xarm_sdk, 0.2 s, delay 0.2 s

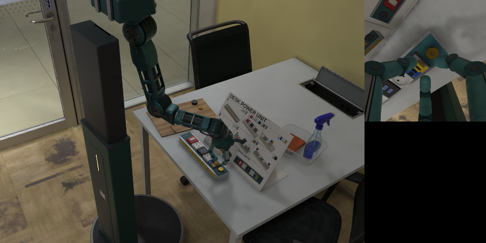R 297 -302 103, 1 -1 -100, -98 -19 -1, 30, tips 0 -23 151, 22 13 152, -19 11 151. Base. Camera -669 -1160 1323, 51 60 -62, 78 -63 2
arm.set_servo_cartesian([297.4, -302.3, 102.7, -179.5, -1.0, -78.9])
arm.set_gripper_position(174)
arm.move_thumb(0.0, -23.2, 151.2)
arm.move_index(21.7, 12.5, 151.8)
arm.move_middle(-19.0, 11.0, 151.0)
base.move(0.0, 0.0, 0.0)

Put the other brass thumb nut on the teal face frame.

arm.set_servo_cartesian([335.8, -212.4, 140.6, -175.1, -4.3, -71.7])
arm.set_gripper_position(216)
arm.move_thumb(0.0, -27.2, 152.2)
arm.move_index(23.1, 13.6, 152.1)
arm.move_middle(-23.9, 13.7, 152.8)
base.move(-0.1, 0.0, 0.0)
